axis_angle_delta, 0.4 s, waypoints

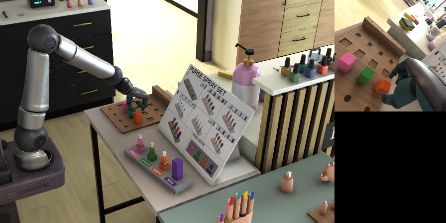R 535 147 77, 0 0 -100, 99 12 0, 24, tips 14 20 125, 15 75 125, 6 43 74, -10 40 66, -22 40 59. Base. Camera -84 -1344 1033, 39 76 -51, 89 -45 1

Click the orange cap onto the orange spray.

position: 0.0 -0.1 -1.5; gripper: 2.4; thumb: 0.0 0.0 0.0; index: 0.0 0.0 0.0; middle: 0.0 0.0 0.0; ring: 0.0 0.0 0.0; little: 0.0 0.0 -0.1
base: 0.0 0.0 0.0
